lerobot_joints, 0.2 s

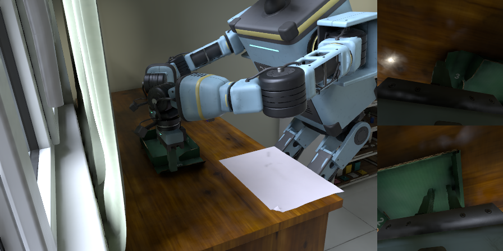R joints 98 22 -73 88 67 -96 64, 540 -91 14, 1 0 -100, -3 -100 0, 29. L joints 114 27 -93 82 83 -86 53, 580 160 37, 0 6 -100, -3 -100 -6, 0. Torso joints 341. Base. Camera 807 927 492, -32 -87 -38, -93 37 -6
{"right_j1.pos": 97.7, "right_j2.pos": 21.7, "right_j3.pos": -73.4, "right_j4.pos": 87.9, "right_j5.pos": 67.1, "right_j6.pos": -95.8, "right_j7.pos": 63.5, "right_grip.pos": 26, "left_j1.pos": 114.4, "left_j2.pos": 27.5, "left_j3.pos": -92.6, "left_j4.pos": 81.7, "left_j5.pos": 82.7, "left_j6.pos": -86.2, "left_j7.pos": 53.2, "left_grip.pos": 0, "t1.pos": 340.6, "forward.pos": 0.0, "left.pos": 0.0, "turn_left.pos": 0.0}

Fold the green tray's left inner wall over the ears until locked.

{"right_j1.pos": 96.8, "right_j2.pos": 21.5, "right_j3.pos": -74.2, "right_j4.pos": 87.0, "right_j5.pos": 66.6, "right_j6.pos": -94.8, "right_j7.pos": 62.9, "right_grip.pos": 27, "left_j1.pos": 114.4, "left_j2.pos": 27.0, "left_j3.pos": -92.1, "left_j4.pos": 81.4, "left_j5.pos": 83.1, "left_j6.pos": -85.9, "left_j7.pos": 53.1, "left_grip.pos": 0, "t1.pos": 340.1, "forward.pos": 0.0, "left.pos": 0.0, "turn_left.pos": 0.0}
